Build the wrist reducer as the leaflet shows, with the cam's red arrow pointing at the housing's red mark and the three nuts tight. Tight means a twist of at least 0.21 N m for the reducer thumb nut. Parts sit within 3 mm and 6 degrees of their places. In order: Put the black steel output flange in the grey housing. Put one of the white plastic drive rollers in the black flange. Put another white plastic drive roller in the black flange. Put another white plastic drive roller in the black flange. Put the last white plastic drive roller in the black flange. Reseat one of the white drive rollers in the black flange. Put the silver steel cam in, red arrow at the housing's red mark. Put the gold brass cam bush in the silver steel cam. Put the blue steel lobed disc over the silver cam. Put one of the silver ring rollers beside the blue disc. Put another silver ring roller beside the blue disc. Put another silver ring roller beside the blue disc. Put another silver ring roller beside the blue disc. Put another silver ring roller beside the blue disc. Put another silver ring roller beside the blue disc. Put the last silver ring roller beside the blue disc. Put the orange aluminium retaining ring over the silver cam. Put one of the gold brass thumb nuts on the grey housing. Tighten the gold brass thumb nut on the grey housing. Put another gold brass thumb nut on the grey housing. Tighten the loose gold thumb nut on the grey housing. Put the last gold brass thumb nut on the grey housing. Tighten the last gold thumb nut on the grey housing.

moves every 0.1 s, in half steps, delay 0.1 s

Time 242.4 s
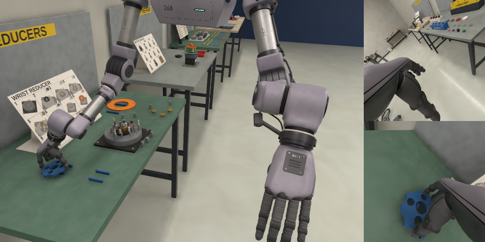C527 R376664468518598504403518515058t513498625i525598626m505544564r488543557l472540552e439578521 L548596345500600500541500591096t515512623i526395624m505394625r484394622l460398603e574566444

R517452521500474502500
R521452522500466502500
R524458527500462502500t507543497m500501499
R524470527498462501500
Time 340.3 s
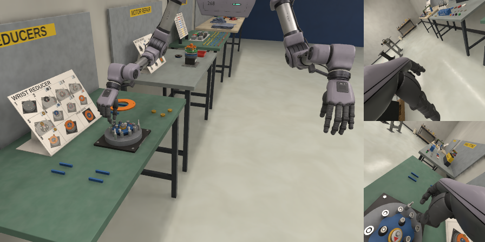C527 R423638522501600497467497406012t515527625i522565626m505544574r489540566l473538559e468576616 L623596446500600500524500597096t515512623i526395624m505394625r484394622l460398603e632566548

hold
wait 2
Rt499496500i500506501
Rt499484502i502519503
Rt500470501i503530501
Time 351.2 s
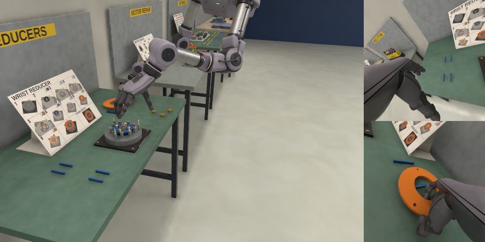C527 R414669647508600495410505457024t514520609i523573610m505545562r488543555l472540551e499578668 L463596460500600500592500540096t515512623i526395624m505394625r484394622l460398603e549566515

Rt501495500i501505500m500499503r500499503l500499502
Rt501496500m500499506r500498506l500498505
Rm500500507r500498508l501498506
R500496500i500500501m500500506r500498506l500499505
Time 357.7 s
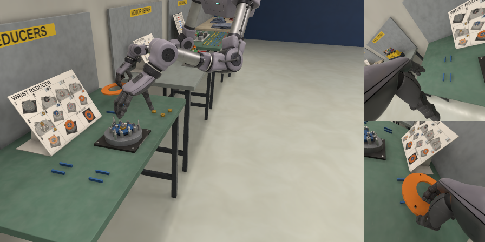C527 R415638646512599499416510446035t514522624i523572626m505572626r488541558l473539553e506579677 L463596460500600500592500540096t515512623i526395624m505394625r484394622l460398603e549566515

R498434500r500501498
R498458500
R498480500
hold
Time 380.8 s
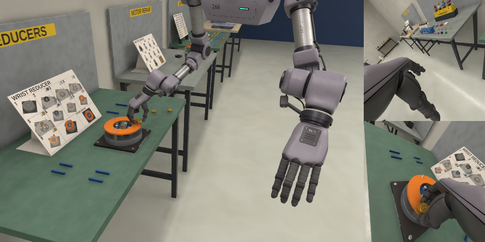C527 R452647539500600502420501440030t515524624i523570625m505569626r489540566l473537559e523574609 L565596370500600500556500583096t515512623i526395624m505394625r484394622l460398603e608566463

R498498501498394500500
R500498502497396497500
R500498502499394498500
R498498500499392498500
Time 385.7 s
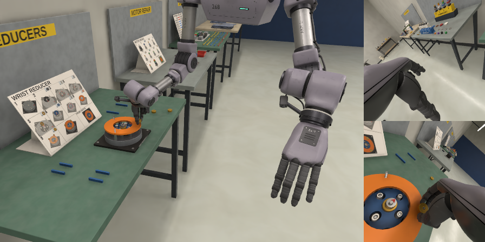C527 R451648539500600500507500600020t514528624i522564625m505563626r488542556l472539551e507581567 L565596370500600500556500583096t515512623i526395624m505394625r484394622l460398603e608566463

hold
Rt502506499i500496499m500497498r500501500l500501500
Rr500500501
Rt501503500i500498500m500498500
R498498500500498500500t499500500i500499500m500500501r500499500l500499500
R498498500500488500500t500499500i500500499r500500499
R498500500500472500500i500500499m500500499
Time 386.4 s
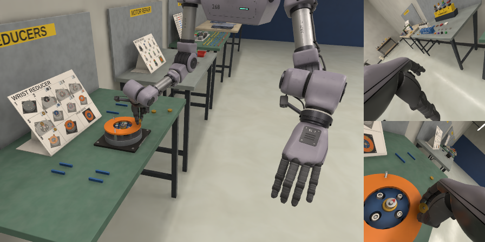C527 R451647539500600500507500600022t514528624i522565626m505564626r488542557l472540551e507581567 L565596370500600500556500583096t515512623i526395624m505394625r484394622l460398603e608566463

R500500498500448500500t500499500i500501500m500501499
R500500498500420500500t500498500i500501500m500501499
R500500498500400502500t500497499i500503500m500502499
R502500500500394502500t500498500i500502500
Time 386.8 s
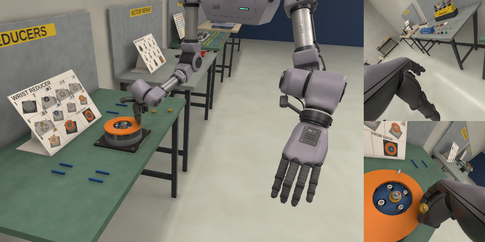C527 R451647538501600500469500595025t514527624i522567625m505566626r488542556l472539551e515581570 L565596370500600500556500583096t515512623i526395624m505394625r484394622l460398603e608566463

R504502501500396500500i500501500
R502502500498396501500m500501500r500499501l500500501
R501500502498392501500m500502500r500499504l500499503
R503500503498394500500r500499505l500499504
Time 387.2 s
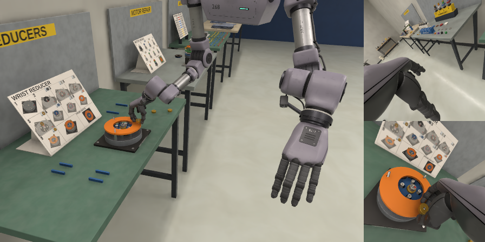C527 R451647538501600501410500544029t514525624i522569625m505568625r488542556l472539551e527579585 L565596370500600500556500583096t515512623i526395624m505394625r484394622l460398603e608566463

R501500502498396500500t501500500i500501500r500499505l500499505
R501500502498394500500r500499505l500499505
R501500504498392500500r500499505
R500500502496392499500l500500502
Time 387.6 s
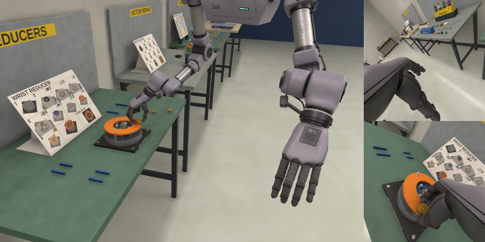C527 R452647539500600502410501457030t515524624i522569625m505569625r489540563l473538558e525574607 L565596370500600500556500583096t515512623i526395624m505394625r484394622l460398603e608566463

R500500502496394499500r500500502l500500501
R500498502499396498500
R500498502499396498500
R500498502499394498500
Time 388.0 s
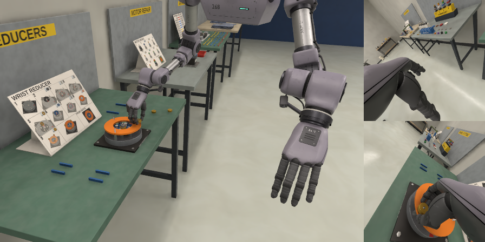C527 R451648539499600502467501406030t515525624i522569625m505569625r489540566l473538559e505570620 L565596370500600500556500583096t515512623i526395624m505394625r484394622l460398603e608566463

R500498500499392496500
R500498500500394494500
R498498500500394494500
R498498500499394496500
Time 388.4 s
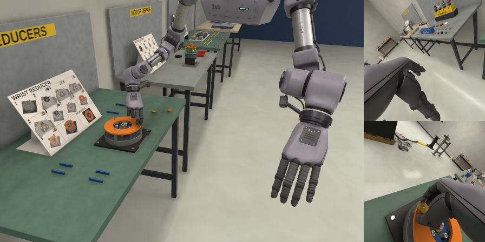C527 R451648539498600501544501410030t515525624i522569625m505569625r489540566l473538559e485569615 L565596370500600500556500583096t515512623i526395624m505394625r484394622l460398603e608566463

R498498500501392496500
R500498500503392497500
R500498498503406497500
R500498498503424497500
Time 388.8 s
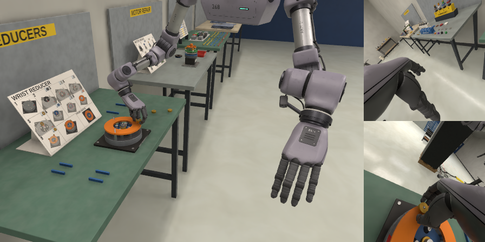C527 R451647539499600499595501469030t515525624i522569625m505569625r489540566l473538559e481575595 L565596370500600500556500583096t515512623i526395624m505394625r484394622l460398603e608566463

R500498500502450499500
R501498502502476499500
R501500502
hold
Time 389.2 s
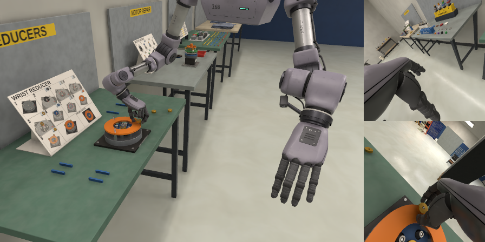C527 R451647539500600500600500500030t515525624i522569625m505569625r489540566l473538559e482577587 L565596370500600500556500583096t515512623i526395624m505394625r484394622l460398603e608566463

hold
Rt500503500i500498500m500497500
R500500500500502500500t500504500i500496500m500495500
R500502500500506500500t500504500
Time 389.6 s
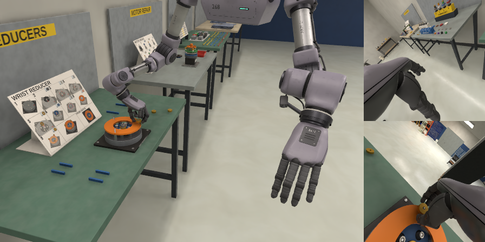C527 R451647539500600500600500499026t515527624i522568625m505567625r489540566l473538559e482577587 L565596370500600500556500583096t515512623i526395624m505394625r484394622l460398603e608566463

R500500500500512500500t500504500i500496500m500495500
R500500500500526500500t500499500i500496500m500495500
R500500502500546500500t500501500i500501500m500499500
R500500502500572500500t501506499i500499500m500499499r500500499l500500499
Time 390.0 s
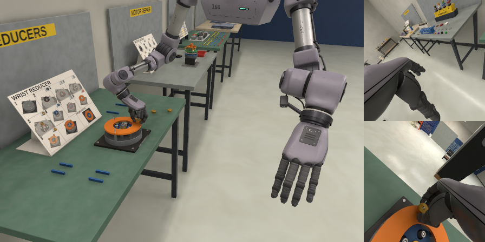C527 R451648539500600500599500484022t515527624i522565625m505563626r489540566l473538559e481576590 L565596370500600500556500583096t515512623i526395624m505394625r484394622l460398603e608566463

R500500502500594500500t501510497i500498499m500498498r500500497l500500497
R501500502500602500500t501509498i500497499m500496498
R502500500498604501500t501508498i500495499m500494498r500500497
R502500499498606501500m500493498r500500497l500500498
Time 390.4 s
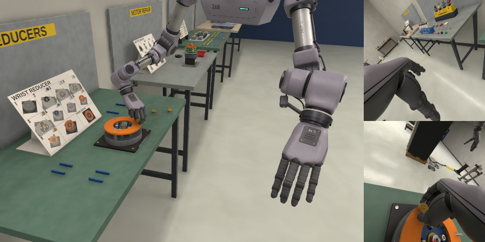C527 R451648539500600502566501425021t515530624i522565625m505565625r489540563l473538556e482571608 L565596370500600500556500583096t515512623i526395624m505394625r484394622l460398603e608566463

R502500499498604501500i500496499l500500498
R500500498498606501500r500500497l500500498
R500500500498604501500r500501497l500501498
R500500500500606502500
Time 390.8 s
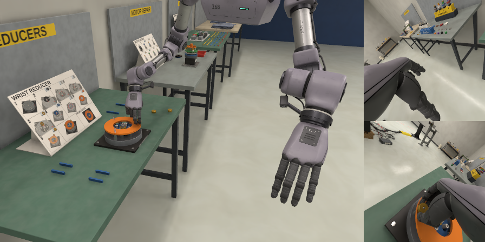C527 R451648539501600501493501400021t515529624i522565625m505565625r489540559l473538554e495568620 L565596370500600500556500583096t515512623i526395624m505394625r484394622l460398603e608566463

R500500498501604502500
R500500498501606504500r500501498l500501498
R500500498501606504500
R500500498501606502500
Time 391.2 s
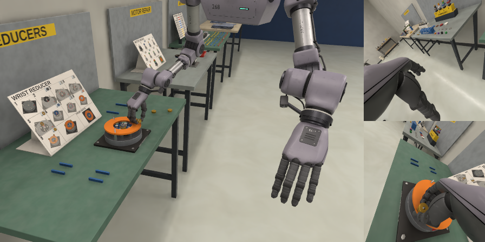C527 R451648539501600500424501435021t515529624i522565625m505565625r488542557l473539552e518573613 L565596370500600500556500583096t515512623i526395624m505394625r484394622l460398603e608566463

R500500498501604502500
R500500498501606502500
R500500500501604502500
R500498500501606502500
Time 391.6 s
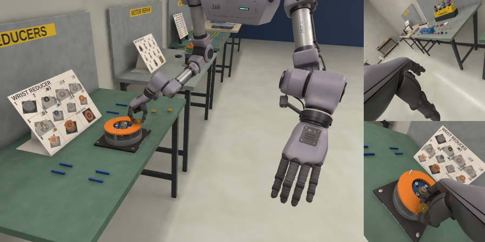C527 R451648539501600499401501516021t515529624i522565625m505565625r488542556l472539551e529578593 L565596370500600500556500583096t515512623i526395624m505394625r484394622l460398603e608566463

R498498500502608500500
R498500500502606500500
R498498500502604499500
R500498500502606499500
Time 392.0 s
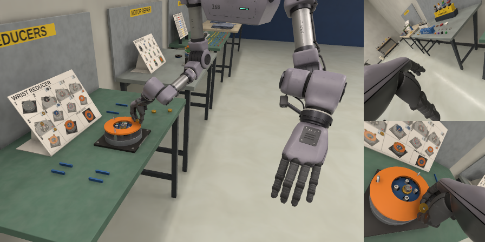C527 R451648539500600499443501582021t515529624i522564625m505564625r488542556l472539551e521581576 L565596370500600500556500583096t515512623i526395624m505394625r484394622l460398603e608566463

R500498500502602499500
R500498500502584499500
R498498500502564499500
R500498498502534499500
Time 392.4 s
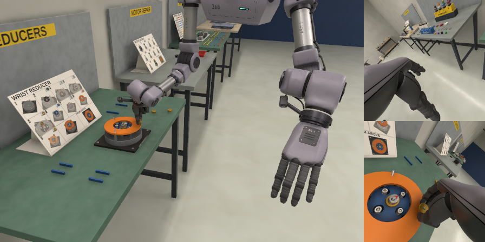C527 R451648539499600499498501600021t515529624i522564625m505564625r488542556l472539551e510581568 L565596370500600500556500583096t515512623i526395624m505394625r484394622l460398603e608566463

R500498500502512499500t501507499i500498500m500495498r500501500l500501500
R500498500500502498500t501506499i500499500
Rr500500501l500500501
Rt500504499m500496499
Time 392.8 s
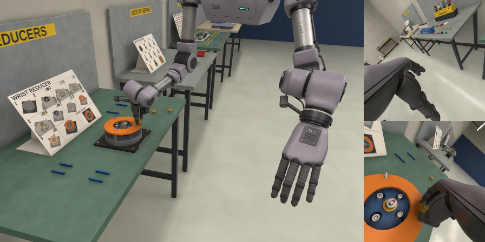C527 R451648539500600500507500600021t515529624i522565625m505565626r488543556l472540552e507581567 L565596370500600500556500583096t515512623i526395624m505394625r484394622l460398603e608566463

R500498498500498500500t500501500i500499500m500499500l500499500
R500498498500494500500t500499500i500501500m500501500r500500499l500500499
R500500500500480500500
R500500500500462500500t500499500i500501500
R502500500500434500500t500499500i500501500m500501500
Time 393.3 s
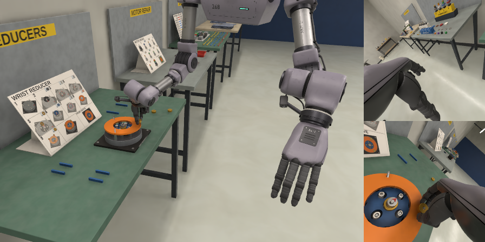C527 R451647539500600500500500600024t515528625i522566625m505566626r488542556l472539551e508581567 L565596370500600500556500583096t515512623i526395624m505394625r484394622l460398603e608566463

R502502499500408500500t500497500i500503500m500503500
R502502499500396500500t500497500
R502500500500394502500
R502500500498392501500m500502500r500500502l500500501
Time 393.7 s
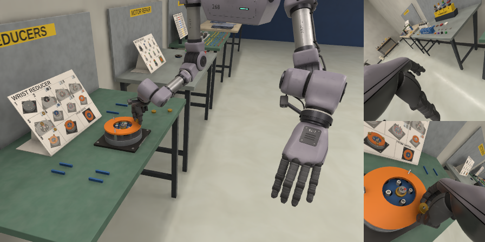C527 R451648538501600500435500576029t515525625i522568625m505569626r488542556l472540551e524581579 L565596370500600500556500583096t515512623i526395624m505394625r484394622l460398603e608566463

R503500503498394501500m500501500r500499505l500499504
R500500502498394501500r500499505l501498505
R500500502498394500500r500499505l500498505
R502500500498394500500r500499505l500499504
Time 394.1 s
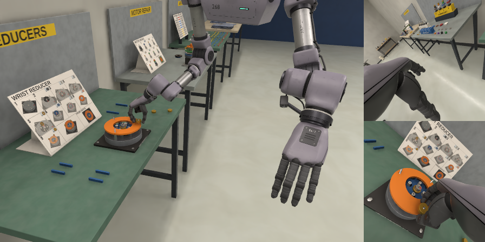C527 R451648538501600501401501516030t515524625i522569625m505570626r488541560l473538555e529578592 L565596370500600500556500583096t515512623i526395624m505394625r484394622l460398603e608566463

R502498500498394501500i500501500r500499505l500500503
R501498502498392501500
R499500504496396499500l500500501
R498500501497394497500
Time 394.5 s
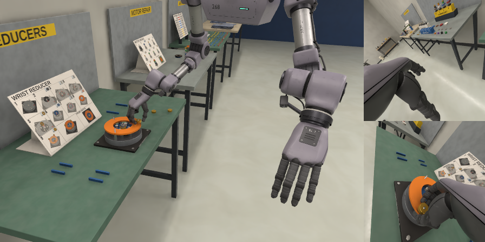C527 R452648539500600501426501432031t515524625i522570625m505570626r489540566l473538559e519573613 L565596370500600500556500583096t515512623i526395624m505394625r484394622l460398603e608566463

R498498501499392498500
R500498500499394498500
R500498500499396498500
R500498500499392498500
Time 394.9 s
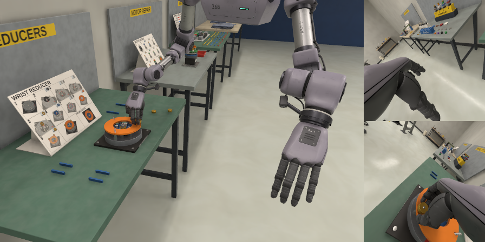C527 R451648539499600501486501401031t515524625i523570625m505569626r489540566l473537559e501569620 L565596370500600500556500583096t515512623i526395624m505394625r484394622l460398603e608566463

R498498500499392496500
R498498500499394496500
R498498500501392496500
R498498500501394496500
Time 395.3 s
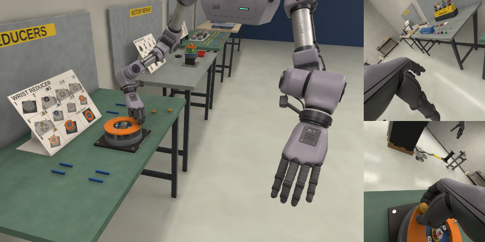C527 R451648539498600500569501428031t515524625i523570625m505570626r489540566l473537559e482571608 L565596370500600500556500583096t515512623i526395624m505394625r484394622l460398603e608566463

R499498498501396496500
R500498498502414499500
R500498498502434499500
R500498500502464499500
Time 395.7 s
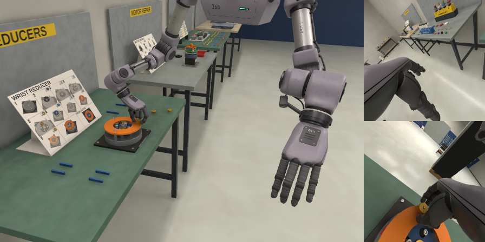C527 R451648539500600499599500489031t515524625i523570625m505570626r489540566l473537559e481576589 L565596370500600500556500583096t515512623i526395624m505394625r484394622l460398603e608566463

hold
hold
hold
R500502500t500503500i500498500m500497500
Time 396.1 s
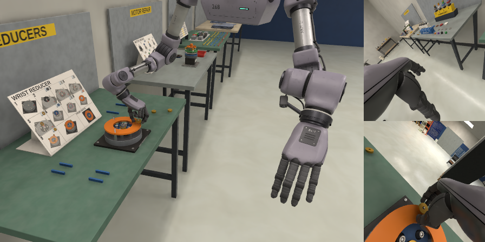C527 R451647539500600499600500499031t515524625i523570625m505570626r489540566l473537559e482576588 L565596370500600500556500583096t515512623i526395624m505394625r484394622l460398603e608566463

R500502500502502500500t500506500i500495500m500494500
R502500500500504500500
R500500500500510500500t500505500i500495500m500494500
R500500502500526500500t500500499i500495500m500498499
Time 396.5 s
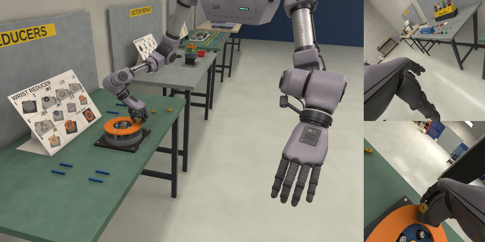C527 R451648539500600500600500498023t515528625i522566625m505565626r489540566l473537559e482576588 L565596370500600500556500583096t515512623i526395624m505394625r484394622l460398603e608566463

R500500500500546500500t500503499i500499500m500497499
R500500502500574500500t501508498i500498499m500496498r500500499l500500499
R500500500500594500500t501511498i500497499m500494498r500500497l500500497
R500500500498602500500
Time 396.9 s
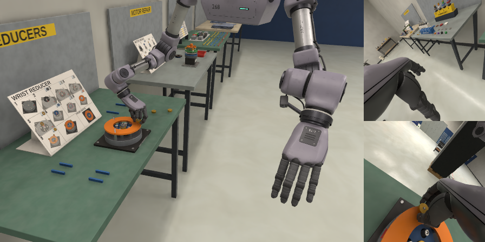C527 R451648539500600501593500464022t515528624i522565626m505565626r489540566l473537559e481574598 L565596370500600500556500583096t515512623i526395624m505394625r484394622l460398603e608566463

R500500500498604501500t501509498i500496499r500500497
R500500500498604501500r500500497l500500498
R502500500498604501500m500493497l500500498
R500500500500606502500r500500497l500500498
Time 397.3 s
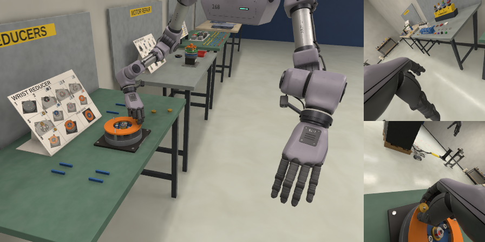C527 R451648539500600501532501405021t515529624i522565626m505565626r489540561l473537555e490568619 L565596370500600500556500583096t515512623i526395624m505394625r484394622l460398603e608566463

R500500498500604502500r500501497l500501498
R500500498500604502500
R500500500500604502500r500501497l500501498
R500500498499604504500
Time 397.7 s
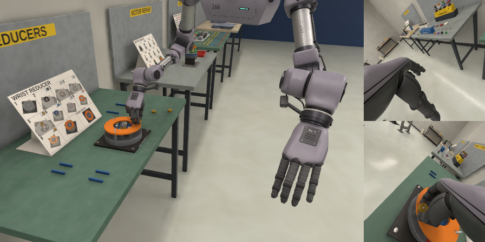C527 R451648539502600501455501411021t515529624i522565625m505565626r488541558l473538553e513572616 L565596370500600500556500583096t515512623i526395624m505394625r484394622l460398603e608566463

R500500498501604504500
R500500498501606502500t501508498m500494498r500501499l500501499
R500500498501604502500
R500500498501606502500
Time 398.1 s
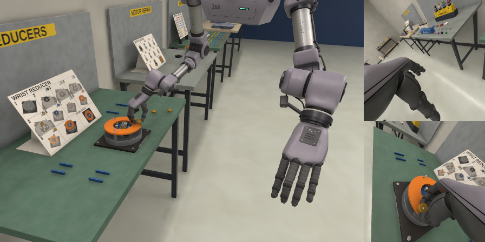C527 R451648539501600499405501468021t515529624i522565625m505565626r488542556l472539552e528576601 L565596370500600500556500583096t515512623i526395624m505394625r484394622l460398603e608566463

R500500498501604502500
R498500500502606500500
R498500500502604500500
R500500498504606501500
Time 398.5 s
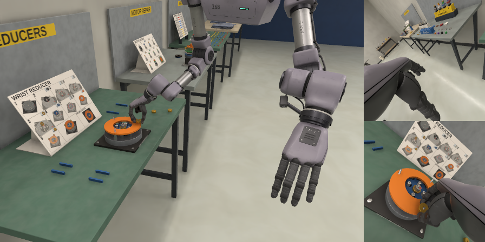C527 R451648539500600499411501545021t515529624i522564625m505564626r488542556l472539551e526580584 L565596370500600500556500583096t515512623i526395624m505394625r484394622l460398603e608566463

R500498500502606499500
R500498500502606499500
R498500500502602499500
R498498500502588499500
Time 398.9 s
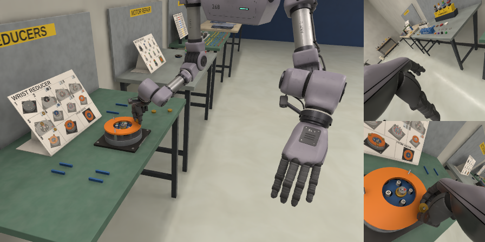C527 R451648539500600499459501591021t515529624i522564625m505564626r488542556l472539551e517581572 L565596370500600500556500583096t515512623i526395624m505394625r484394622l460398603e608566463

R500498500502564499500
R500498498500534498500
R500498500500512498500
hold
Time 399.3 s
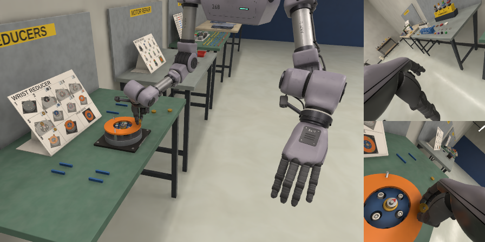C527 R451648539500600500507500600021t515529624i522564625m505565626r488542556l472539551e507581567 L565596370500600500556500583096t515512623i526395624m505394625r484394622l460398603e608566463

hold
hold
R500498498500498500500t501506498i500497499m500496498l500501500
R500498498500494500500t500502500i500499500m500498500
R500498498500480500500t500499500i500501500m500501500l500499500
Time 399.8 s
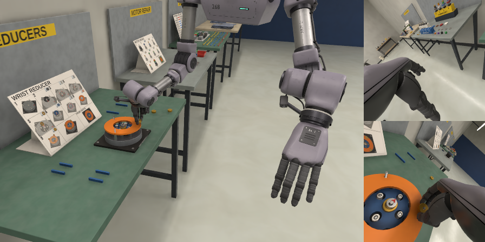C527 R451648539500600500506500600021t515529624i522565625m505565626r488542556l472540551e507581567 L565596370500600500556500583096t515512623i526395624m505394625r484394622l460398603e608566463

R500500498500462500500l500499500
R500500500500432500500t500499500i500501500
R500500500500408500500t500499500i500501500m500501500
R504502501500398500500t500497500i500503500m500503500
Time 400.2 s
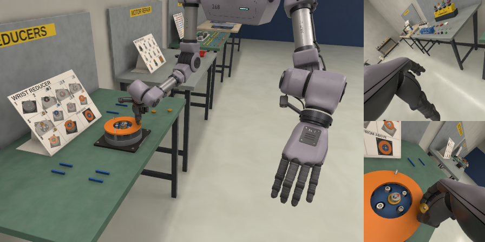C527 R451648538501600500469500595024t515527625i522566626m505566626r488542556l472539551e516581572 L565596370500600500556500583096t515512623i526395624m505394625r484394622l460398603e608566463

R504502501500394502500t500496500i500503500m500504500
R502500500498392501500t500497500
R502500500498394500500t500499500r500499502l500500502
R501500502498394501500r500499504l500499503
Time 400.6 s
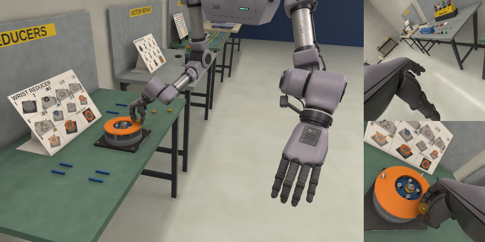C527 R451648538501600501410501544031t515524625i522569626m505570626r488542556l472539551e528579587 L565596370500600500556500583096t515512623i526395624m505394625r484394622l460398603e608566463

R501500502498392501500r500499505l500499505
R501500502498394500500r500499505
R500500502498392500500m500500499r500499504l500499503
R500500502496394499500r500499503
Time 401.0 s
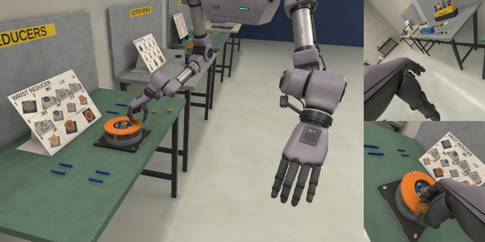C527 R451648539501600502406501466031t515524625i522569626m505570626r489541562l473538556e526575605 L565596370500600500556500583096t515512623i526395624m505394625r484394622l460398603e608566463

R501500502496394499500l500500501
R500500502498394500500r500500501l500500501
R500500502498394500500
R500500502499392498500r500500501
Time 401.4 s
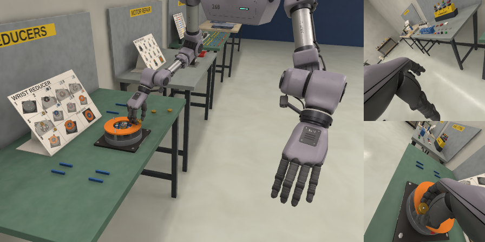C527 R451648539499600501458501409031t515524625i522569626m505570625r489540564l473538558e508570619 L565596370500600500556500583096t515512623i526395624m505394625r484394622l460398603e608566463

R501500502499392496500
R500500500499396496500
R500500500501392496500
R500498502501392496500
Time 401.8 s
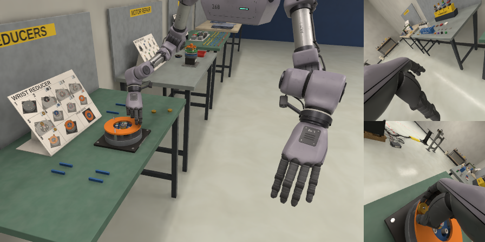C527 R451648539498600500536501407031t515524625i522569625m505570625r489540565l473538558e486568616 L565596370500600500556500583096t515512623i526395624m505394625r484394622l460398603e608566463

R500498502501394496500
R498498500501394496500l500500501
R499500498501398496500r500500501
R500498498503414497500l500500501
